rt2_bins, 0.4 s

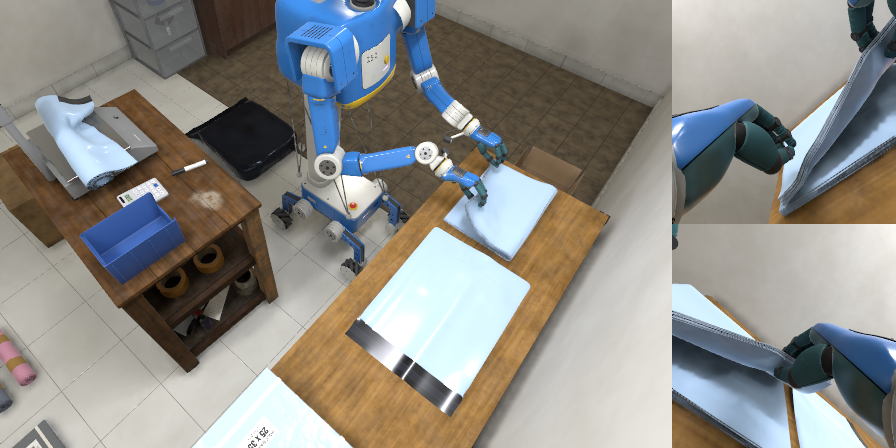R 633 -117 875, 58 0 -82, 82 0 58, 8, tips 16 47 122, 21 70 126, 4 70 125. L 608 80 872, 59 0 -81, -81 0 -59, 0, tips 15 -41 120, 23 -52 124, 4 -51 124. Base. Camera 805 -1058 1967, -35 44 -83, 77 64 1

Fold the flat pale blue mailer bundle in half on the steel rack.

0 130 129 143 128 127 128 255 128 128 128 128 128 128 128 128 128 114 122 121 128 131 126 122 128 141 130 127 115 128 129 115 128 128 128 128
